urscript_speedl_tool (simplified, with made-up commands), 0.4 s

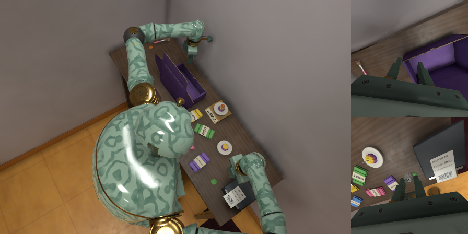R 339 1071 207, -10 99 3, 32 6 -94, 23. L 162 1054 820, 0 100 0, -4 0 -100, 43. Base. Camera 1200, 7 91 40, 100 -8 0

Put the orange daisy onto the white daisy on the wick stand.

right: speedl(in_tool([0.096, -0.168, 0.034, 0.08, -0.14, 1.07]), a=5)
right: rq_move(215)
left: speedl(in_tool([-0.198, -0.178, 0.073, 0.01, 0.00, -0.25]), a=5)
left: rq_move(156)
set_base([0.000, 0.000, 0.000])
